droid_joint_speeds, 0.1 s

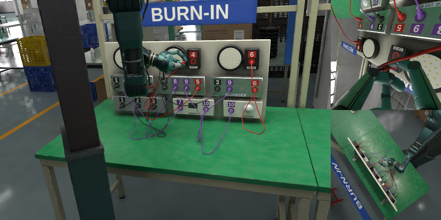R joints -73 17 95 -75 -109 -14, 422 348 340, 95 19 -23, -13 96 25, 22, tips 0 30 106, 13 7 148, -11 7 149. Torso joints 831. Base. Camera -152 -895 676, 32 87 -39, 93 -37 -7

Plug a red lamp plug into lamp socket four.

[0.09, 0.31, -0.50, 0.03, 0.03, 0.15, 0.95, 0.000, 0.000, 0.000, 0.000, 0.000, 0.000, 0.000, 0.000, 0.000, 0.000, 0.000, 0.000, 0.00]
